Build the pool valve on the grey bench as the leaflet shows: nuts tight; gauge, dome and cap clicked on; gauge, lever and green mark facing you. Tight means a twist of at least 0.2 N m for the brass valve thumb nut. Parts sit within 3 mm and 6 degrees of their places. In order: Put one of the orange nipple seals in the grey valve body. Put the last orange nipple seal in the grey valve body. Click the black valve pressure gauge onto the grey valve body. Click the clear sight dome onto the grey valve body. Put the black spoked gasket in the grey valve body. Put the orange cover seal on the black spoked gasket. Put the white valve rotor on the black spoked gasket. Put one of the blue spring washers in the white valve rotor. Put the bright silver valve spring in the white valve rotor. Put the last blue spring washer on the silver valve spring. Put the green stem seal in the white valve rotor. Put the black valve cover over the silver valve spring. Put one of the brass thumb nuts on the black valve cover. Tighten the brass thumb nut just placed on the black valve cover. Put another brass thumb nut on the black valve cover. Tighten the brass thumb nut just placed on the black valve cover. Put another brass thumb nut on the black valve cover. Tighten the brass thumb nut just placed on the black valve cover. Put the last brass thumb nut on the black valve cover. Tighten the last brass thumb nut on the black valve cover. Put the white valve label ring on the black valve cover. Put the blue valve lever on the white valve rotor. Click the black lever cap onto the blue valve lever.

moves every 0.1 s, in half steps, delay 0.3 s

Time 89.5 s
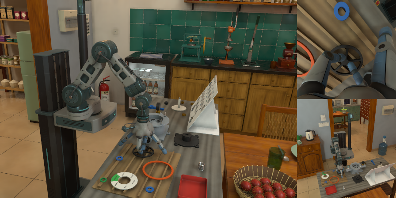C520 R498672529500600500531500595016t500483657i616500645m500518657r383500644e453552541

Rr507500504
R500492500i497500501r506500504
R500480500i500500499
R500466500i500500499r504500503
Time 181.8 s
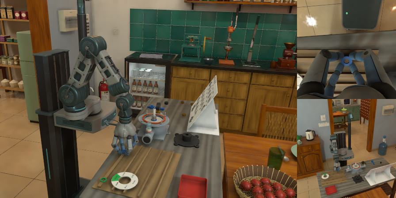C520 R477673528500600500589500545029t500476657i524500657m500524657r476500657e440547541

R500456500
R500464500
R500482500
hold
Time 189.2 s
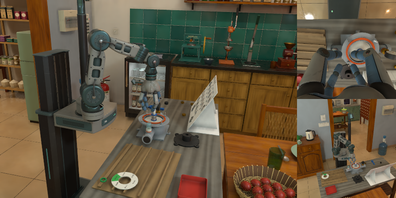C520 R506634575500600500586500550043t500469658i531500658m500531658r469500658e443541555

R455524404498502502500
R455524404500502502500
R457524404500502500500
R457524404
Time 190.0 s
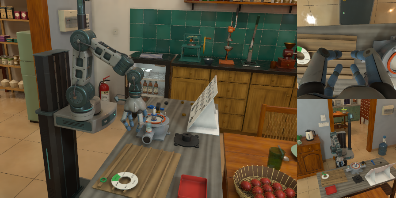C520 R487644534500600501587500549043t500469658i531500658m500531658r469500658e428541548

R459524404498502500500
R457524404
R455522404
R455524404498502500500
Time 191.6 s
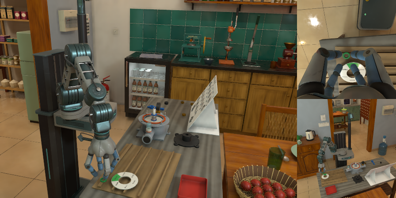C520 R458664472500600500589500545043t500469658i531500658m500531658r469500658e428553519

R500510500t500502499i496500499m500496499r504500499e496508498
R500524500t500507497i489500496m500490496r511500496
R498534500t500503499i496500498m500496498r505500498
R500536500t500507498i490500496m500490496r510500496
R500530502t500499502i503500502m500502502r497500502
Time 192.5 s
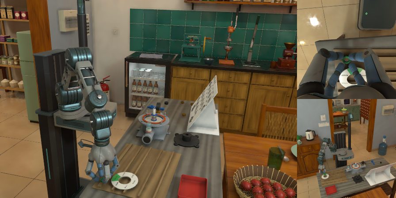C520 R458672472500600500589500545028t500476656i522500655m500522655r478500655e430557515

hold
Rm500501500
Ri501500500r499500500
hold
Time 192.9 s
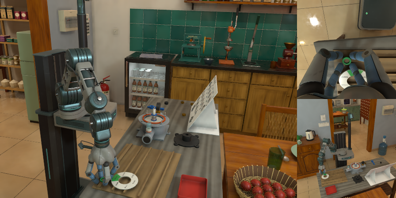C520 R458673472500600500589500545035t500473658i526500657m500527657r474500658e430557515

hold
Rt500505500i495500500m500495500r505500500
hold
Rt500506500i495500500m500495500r505500500
Rt500502499i498500499m500498499r502500499
Rt500504498i494500497m500494497r506500497
Rt500505498i493500497m500493497r507500497
R500492500
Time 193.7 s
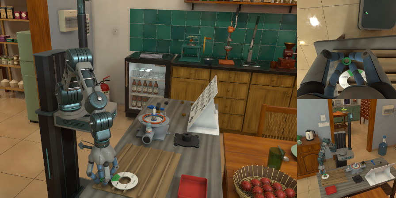C520 R458673472500600500589500545026t500478658i523500658m500523658r478500658e430557515

R500478500
R500466500
R500456500
R500462500t500502499
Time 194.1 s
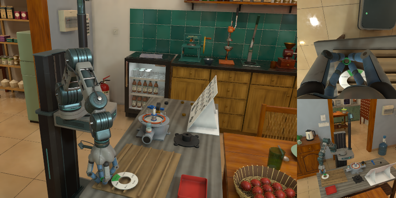C520 R458672472500600500589500545021t500480657i520500656m500521656r480500656e430557515

hold
R500496500
hold
hold
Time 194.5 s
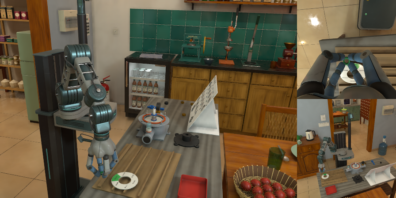C520 R458665472500600500589500545020t500481657i519500656m500520656r481500656e427554519

R508496514
R516492532
R527484558
R537478580
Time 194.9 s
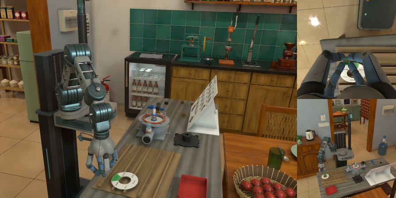C520 R458664472500600500589500545020t500481657i519500656m500520656r481500656e427553519

R543474592
R543472596
R545472596500502500500
R545474596
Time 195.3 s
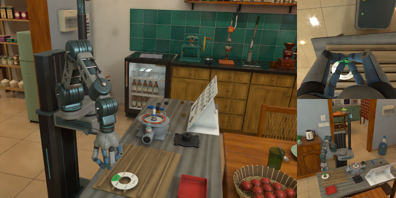C520 R464661483500600500589500545020t500481657i519500656m500520656r481500656e428549526

R545474598502502500500
R545474598
R545474596
R545474596502502500500
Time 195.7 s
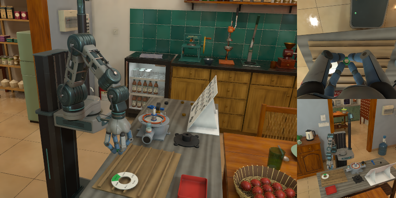C520 R472655501500600499590501544020t500481657i519500656m500520656r481500656e428544538

R545472596
R543472596
R545474596502500500500
R545474596502502500500
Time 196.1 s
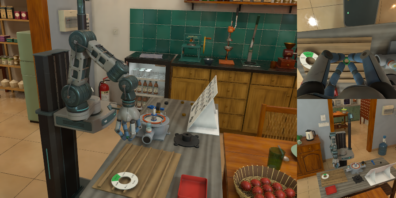C520 R481650521500600499590500543020t500481657i519500656m500520656r481500656e428541545

R545474596
R545472596
R545474596
R545476596502502500500
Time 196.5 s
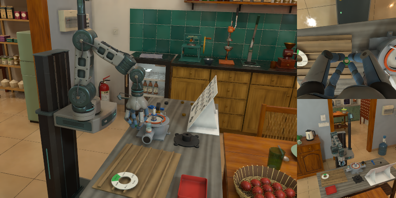C520 R491644542500600499591500542020t500481657i519500656m500520656r481500656e430541549

R545478598
R545478598e550508522
R543482592500500500500e550512530
R537488584
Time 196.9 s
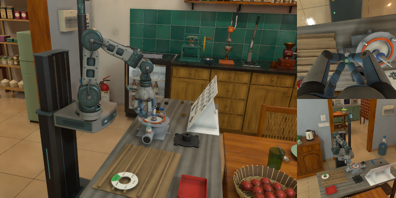C520 R502638565500600500591500541020t500481657i519500656m500520656r481500656e438541552

R533496572
R528504556
R516510532
R506514514
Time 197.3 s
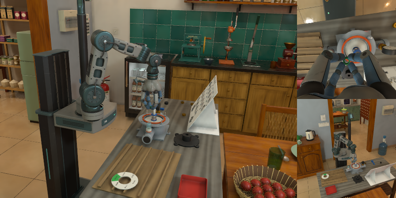C520 R511634585500600499592500540020t500481657i519500656m500520656r481500656e449542559

hold
hold
hold
hold
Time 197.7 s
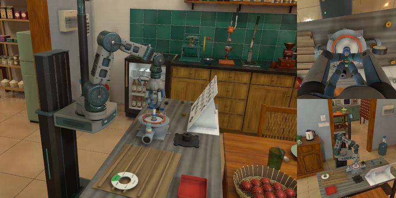C520 R515636593500600499591500540020t500481657i519500656m500520656r481500656e455543563

R500500500500502500500
hold
hold
R500508500i498499499m500497499r502499499
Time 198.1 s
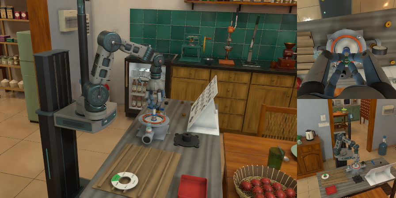C520 R515636593500600500591500540020t500481657i519500656m500520656r481500656e455544563

R500516500t500501500i499500500m500499500r501500500
R500516498t500499500i501500500m500501500r499500500
R500512498t500499500i499500500m500500499r501500500
Rt500501500i499500500m500499500r501500500
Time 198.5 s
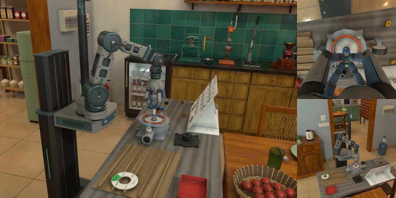C520 R515636593500600500592500540020t500481657i519500656m500520656r481500656e455544563

R500502500t500501500
Ri498500499m500498500r502500499
Rt500502499m500498499
Rm500497499
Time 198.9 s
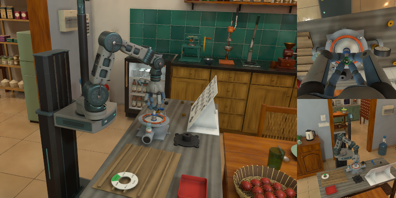C520 R515639593500600500592500540023t500479657i521500657m500521656r479500657e456544563

Ri497500498m500497498r503500498
hold
Ri496500498m500496498r504500498
R500500502502500502500t500503498
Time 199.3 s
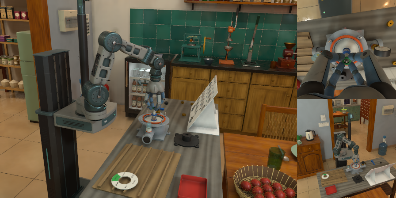C520 R515639593500600500592500540023t500480657i521500657m500522657r479500657e456544563

R500504502
R500510500i495500498m500496498r505500498
R500520500t500503499m500495498
R500530500t500501500i499500500m500499500r502500500
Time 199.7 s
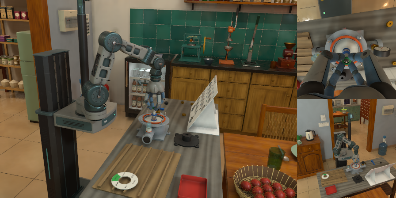C520 R515639593500600500592500540023t500480657i521500656m500521657r479500657e456544563

R500530500t500502499i496500498m500496498r504500498
R498522500t500503499i495500498m500495498r505500498
R500514500
R500506500
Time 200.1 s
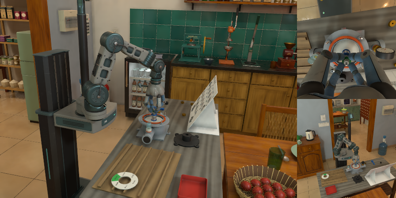C520 R515644593499600501592500540023t500479657i521500657m500522657r479500657e458545564

hold
hold
Rt500502499i496500499m500496499r504500499
Rt500501500i499500500m500499500r501500500
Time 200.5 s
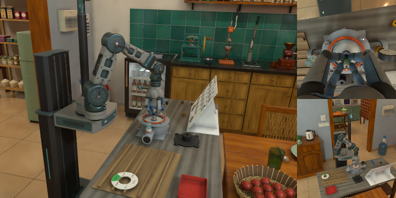C520 R515647593499600501592500540023t500480657i521500656m500521656r479500657e459545565

Rt500499500i501500500m500501500r499500500
Rt500497500i503500500m500503500r497500500
Rt500495500i505500500m500505500r495500500
hold
Rt500496500
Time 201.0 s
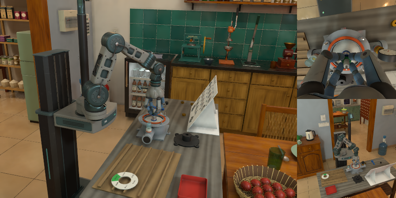C520 R514647593499600501592500540024t500479657i521500657m500522657r479500657e459545564

Ri502500500r498500500
Rt500498500m500501500r498500500
Ri501500500
hold
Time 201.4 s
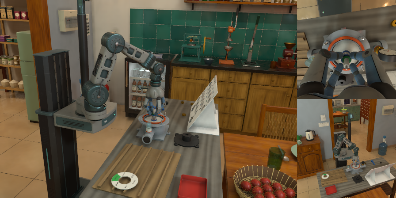C520 R515647593499600501592500540034t500473657i526500657m500527657r474500657e459545564

hold
R502486500t500487500i513500500m500513500r487500500
R506472496t500484500i516500500m500516500r484500500
R520466488500498500500
R536470480i508500500m500508500
R558480469498496500500
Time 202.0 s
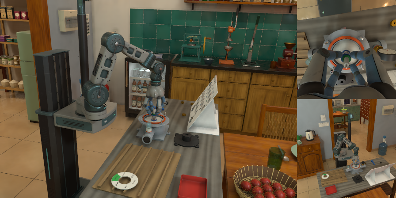C520 R515645593500600501592500540047t500466657i532500657m500532657r467500657e459545564

R574492459498494500500
R584506453500494500500
R588516451500494498500
R588522451500492498500
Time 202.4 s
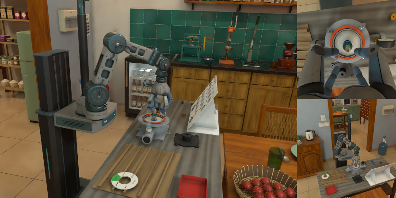C520 R522639589500600500591500541068t500456657i543500657m500543657r457500657e462545563

R586526453498492498500e568538497
R582534455498494498500e566544495
R576542457500494498500
R564550465500494496500
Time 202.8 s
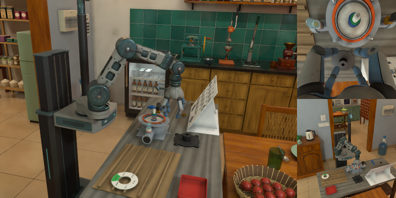C520 R543642578499600501588501547068t500456657i543500657m500543657r456500657e475551563

R550556474
R530554484498498498500
R516548492
R506536496
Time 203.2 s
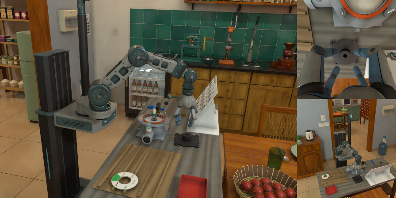C520 R558652569499600500586500551068t500456657i543500657m500543657r456500657e490560562

R500522498500500498500
R498510500
hold
hold
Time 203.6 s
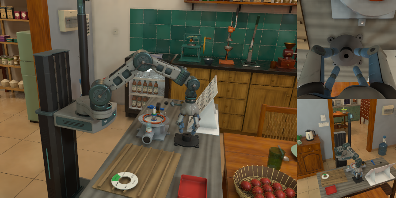C520 R561661568500600500586500551068t500456657i543500657m500543657r456500657e496565562

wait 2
R500512500
R500524498
R502534498
R502538500
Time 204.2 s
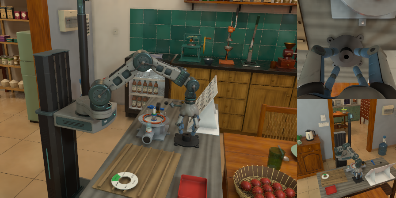C520 R561662568500600500586500552068t500456657i543500657m500543657r456500657e496566562

R500530500
R500518500
R500508500
hold
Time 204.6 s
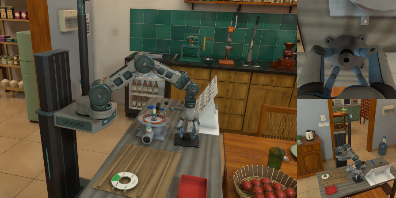C520 R561668568500600500586500552068t500456657i543500657m500543657r456500657e498569562

hold
hold
hold
Rt500504500i496500500m500496500r505500500
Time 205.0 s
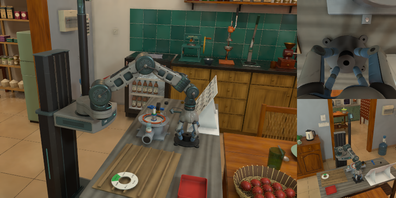C520 R561671568500600500586500552068t500456657i543500657m500543657r456500657e499570562

hold
Rt500504500i496500500m500496500
Rt500504500i496500500m500496500r505500500
Rt500504500i496500500m500496500r505500500
Rt500504500i496500500m500496500
Rt500504500i496500500m500496500r504500500
Rt500504500i496500500m500496500r504500500
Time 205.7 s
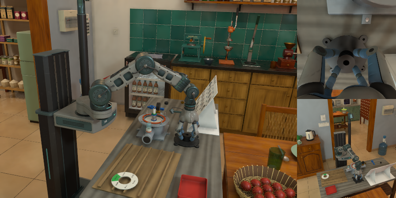C520 R561671568500600500586500552059t500461657i539500657m500539657r461500657e499570562

Rt500504500i496500500m500496500r504500500
Rt500499500i496500500m500496500r505500500
Ri501500500m500496500r499500500
Rt500506498i492500497m500493497r508500497
Rt500516494i478500491m500479491r522500490
Rt500524490i465500483m500467483r535500482
R500492500t500525489i464500481m500465481r537500480
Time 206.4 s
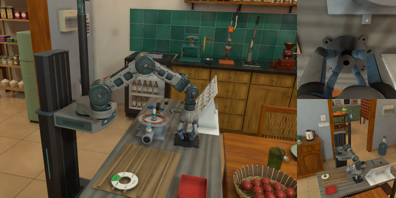C520 R561671568500600500586500552049t500465657i534500658m500532658r467500658e498570562

R500478500t500524489
R500464500
R498452500r535500481
R500458500
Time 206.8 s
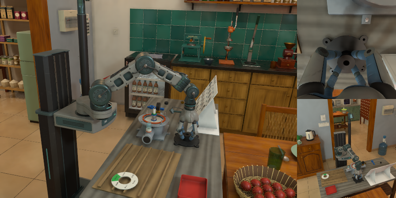C520 R561670568500600500586500552044t500468656i532500657m500531657r469500657e498569562

hold
R500496500
hold
hold
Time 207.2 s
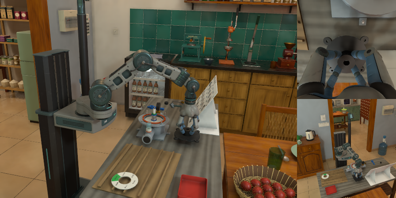C520 R561662568500600500586500551044t500468656i532500657m500531657r469500657e496566562

R500498500
hold
Rt500530485i455501471m500456471r545501471
Rt500532483i453501468m500454468r547501468
Ri453501467m500453467r547501467
Ri453501467r547501467
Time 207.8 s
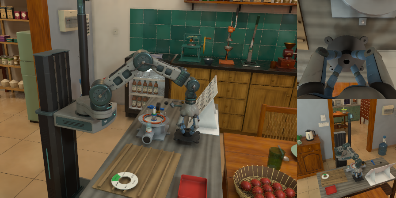C520 R561662568500600500586500552043t500469656i532500657m500531657r470500657e496565562

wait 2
R500514500
R500528500i453501468r547501467
R500530500i453501467r547501467e506518498
R500522500i453501467r547501467
R498514498i453501467r547501467
R500508500i453502467r547502467
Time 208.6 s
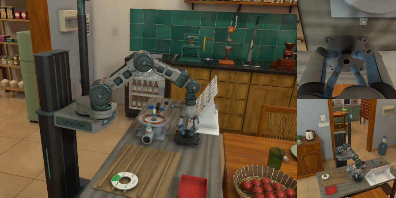C520 R561665568500600500586500551043t500469656i532500657m500531657r470500657e497567562

Ri453502467r547502467
Ri453502467r547502467
Ri453502467r547502467
Ri453502467r547502467
